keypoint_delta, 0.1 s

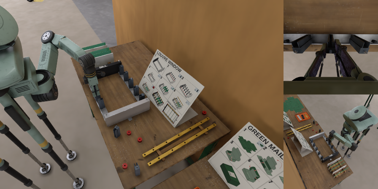R -299 795 779, 0 100 0, 47 0 -88, 21. Base. Camera 871, 0 72 69, 100 0 0

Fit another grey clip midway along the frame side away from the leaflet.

R500500500493501513507501487 B500500500
